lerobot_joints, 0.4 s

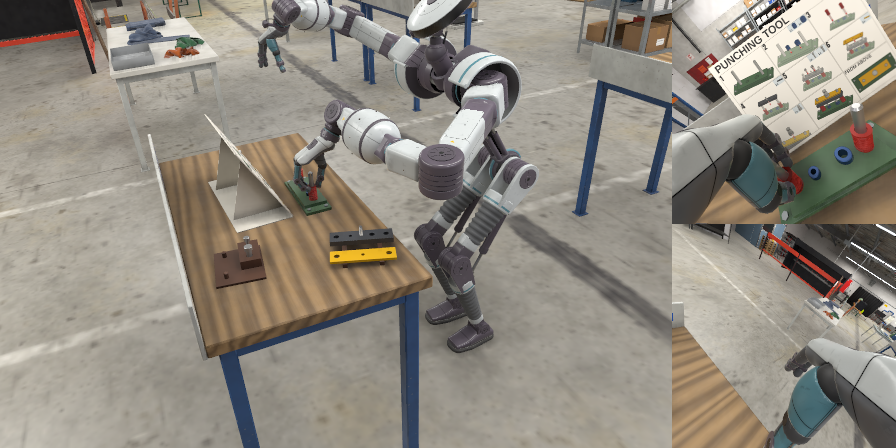R joints 170 75 -115 116 -107 115 -81, 592 -517 333, 1 1 -100, 31 -95 -1, 119, tips 21 -14 152, 30 130 154, 6 130 155. L joints 111 45 -81 127 49 -89 79, 659 76 82, 0 0 -100, -100 0 0, 20, tips 22 -36 153, 34 -77 155, 9 -76 154. Torso joints 395. Base. Camera 1108 1621 894, -27 -81 -52, -93 36 -8
{"right_j1.pos": 169.6, "right_j2.pos": 75.1, "right_j3.pos": -114.6, "right_j4.pos": 115.6, "right_j5.pos": -106.6, "right_j6.pos": 115.4, "right_j7.pos": -81.2, "right_grip.pos": 100, "right_thumb_x.pos": 21.3, "right_thumb_y.pos": -13.6, "right_thumb_z.pos": 151.9, "right_index_x.pos": 29.9, "right_index_y.pos": 129.6, "right_index_z.pos": 153.6, "right_middle_x.pos": 5.8, "right_middle_y.pos": 130.3, "right_middle_z.pos": 154.5, "left_j1.pos": 111.0, "left_j2.pos": 45.1, "left_j3.pos": -81.2, "left_j4.pos": 127.0, "left_j5.pos": 49.4, "left_j6.pos": -89.3, "left_j7.pos": 79.3, "left_grip.pos": 17, "left_thumb_x.pos": 21.8, "left_thumb_y.pos": -36.0, "left_thumb_z.pos": 152.9, "left_index_x.pos": 33.6, "left_index_y.pos": -77.1, "left_index_z.pos": 154.6, "left_middle_x.pos": 8.7, "left_middle_y.pos": -76.4, "left_middle_z.pos": 154.1, "t1.pos": 395.5, "forward.pos": 0.0, "left.pos": 0.0, "turn_left.pos": 0.0}

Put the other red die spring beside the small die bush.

{"right_j1.pos": 169.6, "right_j2.pos": 75.1, "right_j3.pos": -114.6, "right_j4.pos": 115.6, "right_j5.pos": -106.6, "right_j6.pos": 115.4, "right_j7.pos": -81.2, "right_grip.pos": 100, "right_thumb_x.pos": 21.2, "right_thumb_y.pos": -13.5, "right_thumb_z.pos": 151.9, "right_index_x.pos": 30.0, "right_index_y.pos": 129.5, "right_index_z.pos": 153.6, "right_middle_x.pos": 5.7, "right_middle_y.pos": 130.2, "right_middle_z.pos": 154.5, "left_j1.pos": 110.6, "left_j2.pos": 45.2, "left_j3.pos": -81.3, "left_j4.pos": 127.0, "left_j5.pos": 48.9, "left_j6.pos": -89.0, "left_j7.pos": 79.4, "left_grip.pos": 5, "left_thumb_x.pos": 24.0, "left_thumb_y.pos": -52.5, "left_thumb_z.pos": 148.7, "left_index_x.pos": 32.7, "left_index_y.pos": -68.4, "left_index_z.pos": 152.3, "left_middle_x.pos": 8.1, "left_middle_y.pos": -68.7, "left_middle_z.pos": 151.0, "t1.pos": 395.5, "forward.pos": -0.1, "left.pos": 0.0, "turn_left.pos": 0.0}
